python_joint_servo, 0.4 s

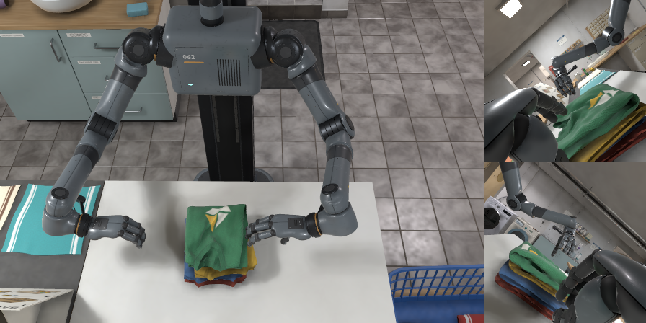R joints 29 31 2 79 102 -93 -71, 581 -192 111, 2 57 -82, 3 82 57, 10, tips 16 33 123, 25 60 125, 6 60 124, -14 61 121. L joints 27 37 -4 88 103 -86 -65, 573 177 127, 4 -50 -87, -5 86 -50, 96, tips 17 10 123, 29 -103 124, 6 -105 125, -17 -101 121. Torso joints 718. Base. Camera 1189 177 1284, -60 -6 -80, -6 100 -3
right.servo_j([0.499, 0.549, 0.031, 1.373, 1.777, -1.622, -1.244])
right.gripper.move(0.010)
right.move_thumb(0.016, 0.033, 0.123)
right.move_index(0.025, 0.060, 0.125)
right.move_middle(0.006, 0.060, 0.124)
right.move_ring(-0.014, 0.061, 0.121)
left.servo_j([0.468, 0.646, -0.072, 1.535, 1.803, -1.501, -1.139])
left.gripper.move(0.096)
left.move_thumb(0.017, 0.010, 0.123)
left.move_index(0.029, -0.103, 0.124)
left.move_middle(0.006, -0.105, 0.125)
left.move_ring(-0.017, -0.101, 0.121)
torso.move(0.718)
base.move(0.000, 0.000, 0.000)

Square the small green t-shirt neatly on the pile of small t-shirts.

left.servo_j([0.433, 0.706, -0.097, 1.611, 1.727, -1.489, -1.084])
left.move_thumb(0.017, 0.013, 0.122)
left.move_index(0.029, -0.106, 0.123)
left.move_middle(0.006, -0.107, 0.125)
left.move_ring(-0.018, -0.106, 0.121)
